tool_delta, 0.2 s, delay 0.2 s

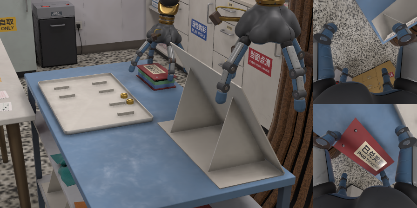R 16 639 1888, -12 99 -5, -39 0 92, 174, tips 0 -98 179, 116 0 177, 0 95 180, -116 0 177. L 230 391 1036, 0 100 0, -50 0 87, 195, tips 0 110 179, 110 0 179, 0 -110 179, -110 0 179. Base. Camera 689, 0 38 92, 100 -1 0

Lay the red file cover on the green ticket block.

R499500507500500500487t500502500i500500500m500496501r500500500 L500500500500500500500 B500500500
